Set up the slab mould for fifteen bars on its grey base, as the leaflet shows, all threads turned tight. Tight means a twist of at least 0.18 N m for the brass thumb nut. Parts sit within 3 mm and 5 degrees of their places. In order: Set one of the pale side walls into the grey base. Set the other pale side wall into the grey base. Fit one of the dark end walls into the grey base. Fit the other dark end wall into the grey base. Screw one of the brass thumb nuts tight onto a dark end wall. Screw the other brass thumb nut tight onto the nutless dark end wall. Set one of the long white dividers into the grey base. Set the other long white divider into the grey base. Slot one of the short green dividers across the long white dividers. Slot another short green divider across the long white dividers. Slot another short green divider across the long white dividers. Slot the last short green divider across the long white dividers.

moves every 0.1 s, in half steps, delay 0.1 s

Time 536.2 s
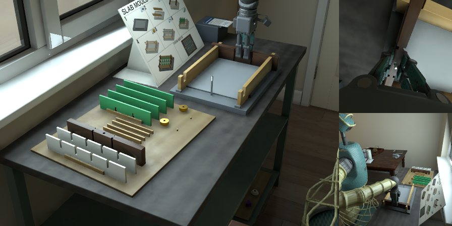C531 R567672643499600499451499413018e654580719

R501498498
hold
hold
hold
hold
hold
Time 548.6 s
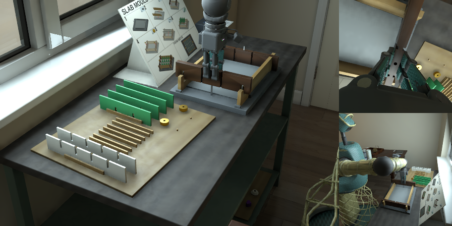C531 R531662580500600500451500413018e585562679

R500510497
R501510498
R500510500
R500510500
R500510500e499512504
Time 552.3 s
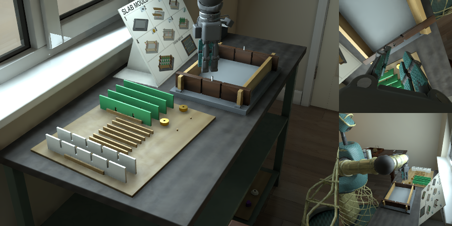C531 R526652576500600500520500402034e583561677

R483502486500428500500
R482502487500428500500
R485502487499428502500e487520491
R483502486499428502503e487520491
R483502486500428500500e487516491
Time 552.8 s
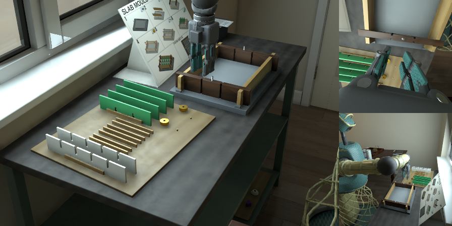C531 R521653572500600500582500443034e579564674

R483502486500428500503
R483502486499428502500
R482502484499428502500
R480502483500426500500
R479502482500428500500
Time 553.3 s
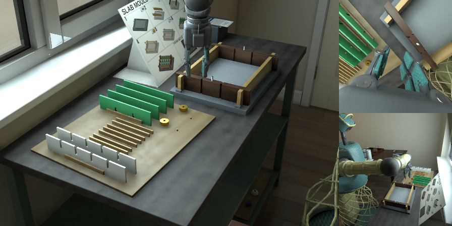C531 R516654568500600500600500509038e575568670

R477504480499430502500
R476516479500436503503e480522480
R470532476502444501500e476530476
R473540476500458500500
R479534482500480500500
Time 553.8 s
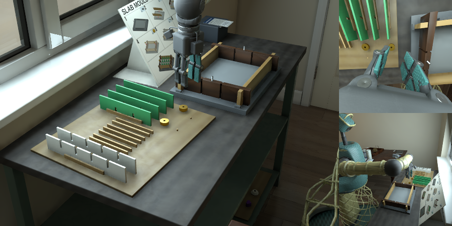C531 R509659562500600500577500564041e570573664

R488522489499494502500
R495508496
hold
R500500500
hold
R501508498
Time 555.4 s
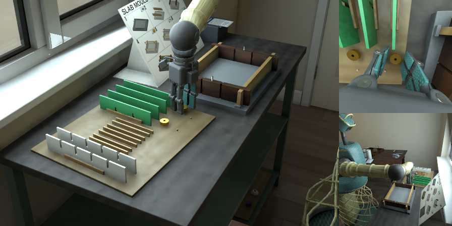C531 R507681560500600501574500568041e565586659

hold
R501500498500500500478
hold
hold
R500500500
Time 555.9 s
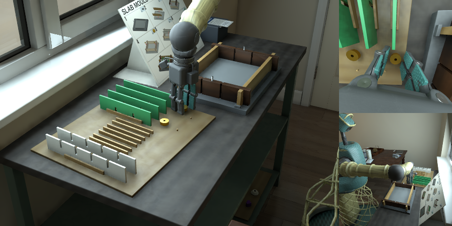C531 R507681560500600501574500568029e564586659

hold
hold
hold
R500500500500500500490
hold
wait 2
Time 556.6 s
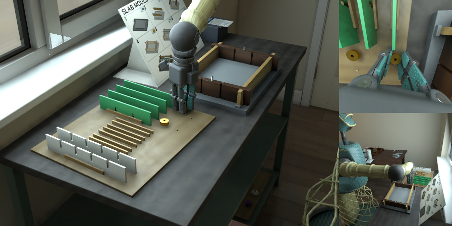C531 R507681560500600500574500568025e565586659

hold
R500478500
R500452500
R501422498
R505402504502498501500
R519402527500488500500e531452535
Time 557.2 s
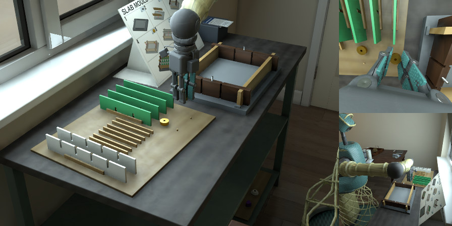C531 R507671560499600500574500568025e566580660

R537414551498476499500e548464558
R555450577500466500500e562478575
R567482593501458498500e574494589
R572498600501454498500e583504591
R573502601501454498500e590508589
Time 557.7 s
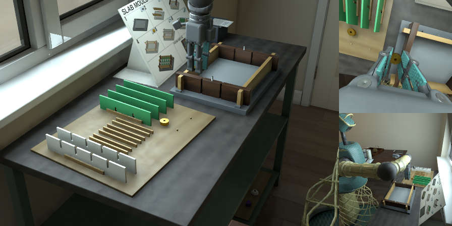C531 R520653579498600500551500586025e580572677

R573502601500454497500e597512587
R572500600500454497500
R572502600501456498500
R575502600501456498500
R575502600501458498500e618520566
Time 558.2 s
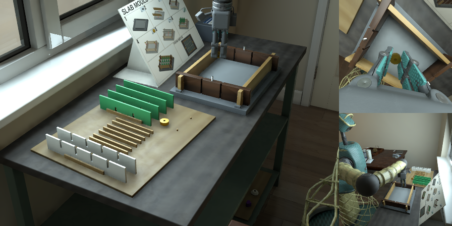C531 R540653606499600500511500599025e607574700

R573502601501460498500e625526561
R572502600501462498500
R570502599501464498500
R567502590503468500500
R558506577503474500500
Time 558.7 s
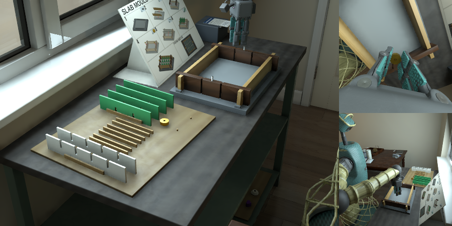C531 R560653634499600500475500597025e642580716

R534518549501484498500
R514526520501492498500
R503520505
hold
hold
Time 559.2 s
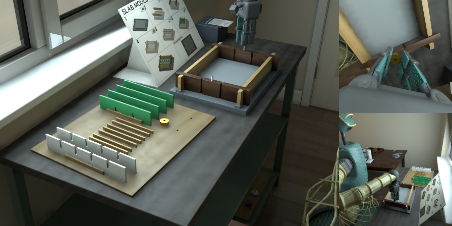C531 R566658643499600501465499594025e658584720

hold
R500500497
R500504497500498497500
R501508498
R500510500
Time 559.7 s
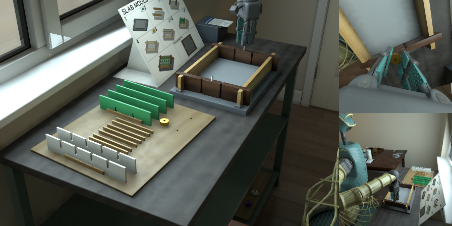C531 R566658643500600501464499593025e658584720

R500510500
R500510497
R500510497
R501510498
R501510498
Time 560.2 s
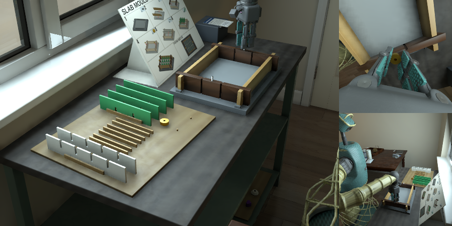C531 R566661643500600501464499593025e657585720

R500510500
R501510498
R501498498
hold
hold
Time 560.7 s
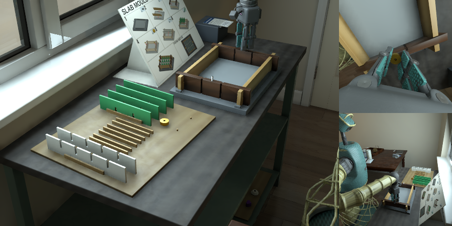C531 R566663643500600501464499593025e657585720

hold
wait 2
R501500498500544500500
R501500498501588498500
R501500498501600498500
R501500498500602500500e504506501
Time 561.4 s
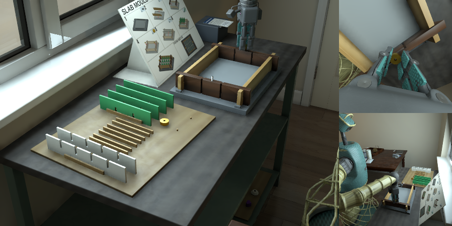C531 R566663643500600501496499600025e657585720

R501500498500602500500
R501500498500602500500
R501500498500602500500
R500500497500602500500
R500500497500602500500e502506501
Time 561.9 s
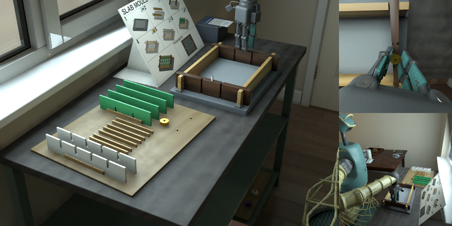C531 R566663643500600500574500567025e657585720

R501500498500602500500
R501500498500602500500
R501500498501602498500
R501500498501602498500e499504502
R500500497500602500500
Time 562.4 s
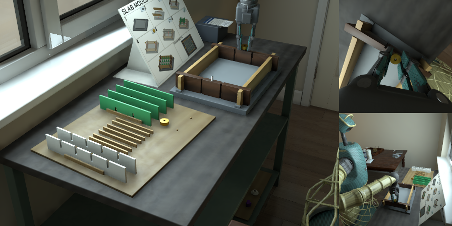C531 R566663643500600500595500468025e657585720

R501500498500602500500
R501500498500602500500
R501500498500602500500
R501500498500602500500e500504500
R501500498501602498500
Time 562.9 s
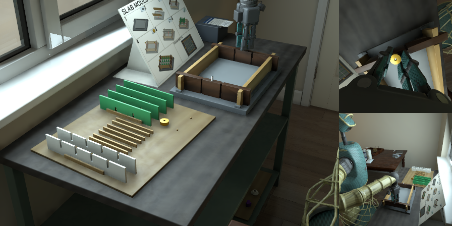C531 R566663643499600500536501407025e657585720

R501500498501602498500
R501500498503604500500e499504502
R501500498503602500500
R501500498500602500500
R501500498500602500500
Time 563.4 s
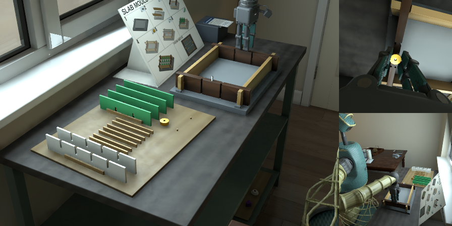C531 R566663643500600501435501424025e657586720

R501500498501602498500
R501500498501602498500e499504502
R501500498500602500500
R501500498500564500510
R501500498501482498509
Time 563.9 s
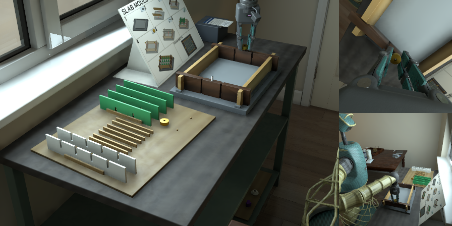C531 R566663643500600501401500511025e657586720

R498500499501420498500
R498500499500400500500
R500500500500398500500e504504501
R500498500500398500500
R498500499498398499500
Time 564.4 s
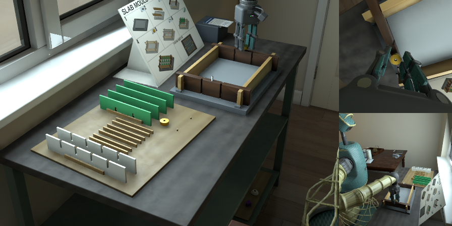C531 R567663643500600502412501453034e657586720

R500500497498398499500
R501500498500398500500e500504500
R501498498500398500500
R500500500500398500500
R498500499500398500500
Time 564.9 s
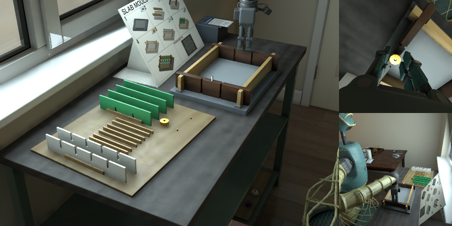C531 R567663643500600501489501401034e657586720

R498498499500398500500e504504501
R501498498500398500500
R501498498498398499500
R498498499498398499500
R500502500500398500500
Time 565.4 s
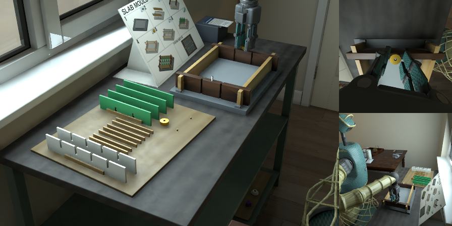C531 R566663643500600501576501435034e657586720

R500500500500398500500
R501498498500398500500e502504501
R500498497500398500500
R498500499500398500500
R500500500500398500500
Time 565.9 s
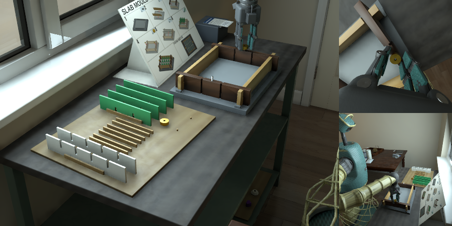C531 R566663643500600500596500527034e657585720

R501500498500398500500
R501498498500398500500e500504500
R498498499500398500500
R498500499500398500496
R500500500500398500500
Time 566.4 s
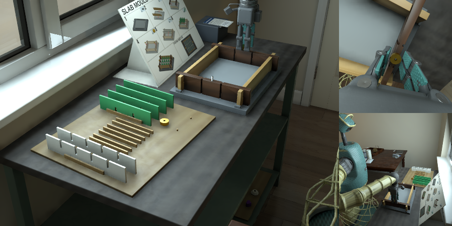C531 R566663643500600500532500595034e657585720

R500500500500400500500
R501500498500432500500
hold
R498498499501496498500
hold
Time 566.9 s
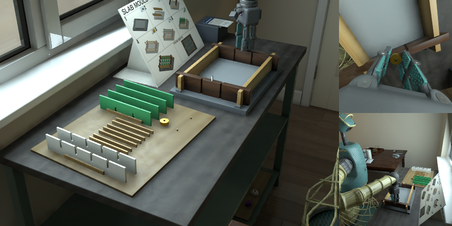C531 R567663643500600501464500593030e657584720

R500500500500504500489
R503500500500536500500e506510502
R501500498500576500500
R501500498500598500500
R501500498500602500500
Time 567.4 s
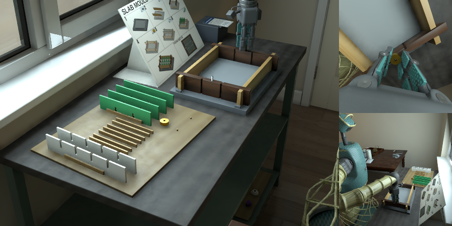C531 R566663643501600501491500600025e656585720

R501500498501602498490
R501500498501602498500e497506500
R501500498503602500500
R501500498503604500500
R501500498501604498500
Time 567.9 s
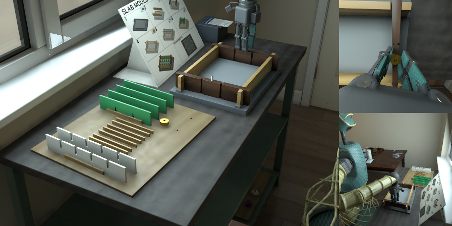C531 R566663643500600500577500563024e657585720

R501500498500602500500
R501500498500602500500e503506500
R500500497501602498500
R500500497501602498500
R500500497500602500500
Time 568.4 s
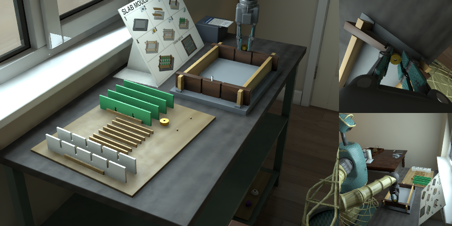C531 R566663643500600501596500471024e657585720

R500500497500602500500e503504503
R501500498500602500500
R501500498500602500500
R500500497501602498500
R500500497503602500500e499504502
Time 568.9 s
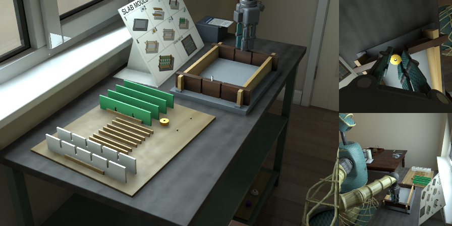C531 R566663643500600500530500405024e657585720

R500500497503602500500
R500500497501602498500
R501500498501602498500
R501500498503602500500e497504500
R501500498503602500500
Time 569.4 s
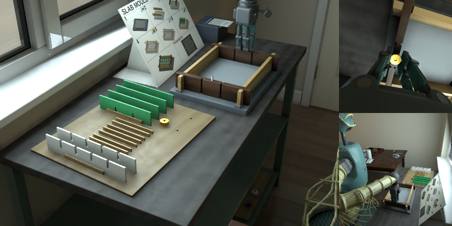C531 R566663643500600500438500422024e657585720

R501500498501602498500
R500500500501602498500
R501500498501602498500
R501500498501576498510e496506499
R501500498501500498509
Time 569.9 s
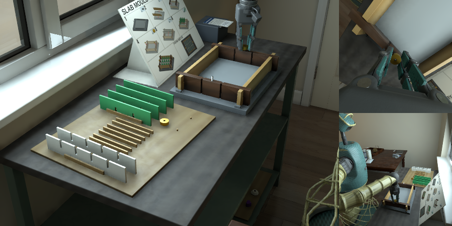C531 R566663643500600500400500507024e657585720

R501500498500430500500
R498498499500402500500
R498498499500398500500
R498500499498398499500e502502501
R500500500498396499500
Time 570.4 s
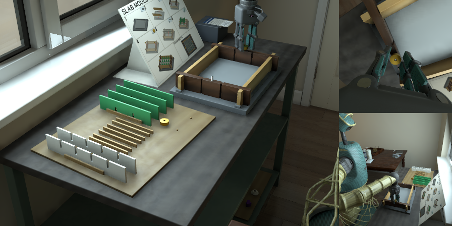C531 R566663643500600501410500457034e656585720

R500498500500396500500
R501498498500398500500
R500500497500398500500e502502501
R498500499500398500500
R500500500498398499500
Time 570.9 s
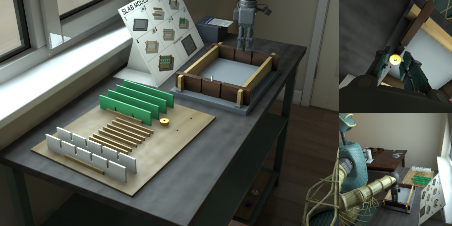C531 R566663643500600501486501401034e656586720

R501498498498398499500
R501498498500398500500e502504501
R500498500499398502500
R500502500498398499500
R500500497500398500500
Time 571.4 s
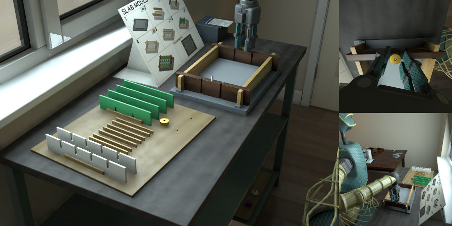C531 R566663643500600501574500433034e657586720

R500498497500398500500
R500498500500400500500e500504500
R500500500498400499500
R500502500498398499500
R500500497500398500500
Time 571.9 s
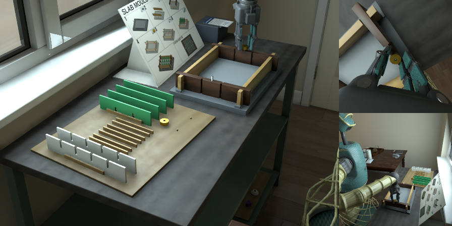C531 R566663643501600501597499523034e656585720

R500498497500398500500
R500498500500398500500e500504500
R500500500498398499500
R501500498498398499496
R500498497499398502500
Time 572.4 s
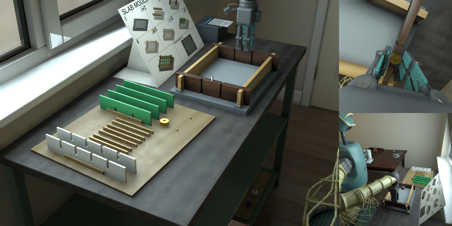C531 R566663643501600501536499593034e656585720

R500498500499398502500
R500500500500424500500e498504499
R500500500500466500500
hold
hold
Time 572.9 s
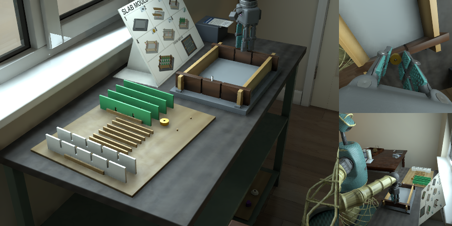C531 R566664643500600501464500593030e657585720

hold
R500500497
hold
R500500497
hold
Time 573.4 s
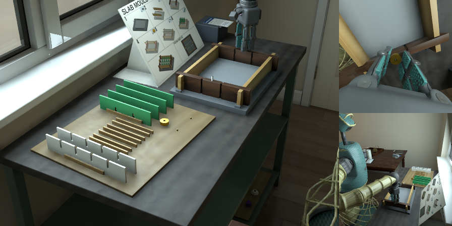C531 R566663643500600501464500593030e657585720

hold
R500500497500508500489
R500498497500544500500
R500498500501582498500
R501498496501598498500
R501498496500602500500e498504499
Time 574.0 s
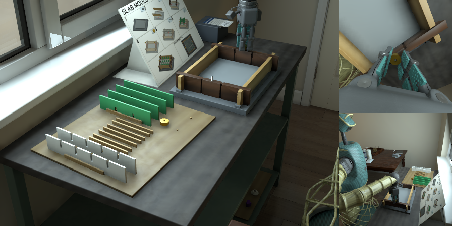C531 R566664643501600501495499600025e656585720

R501498496500604500500
R501498496500604500490
R501498496500604500500
R501498496500604500500e503506500
R501498496500602500500
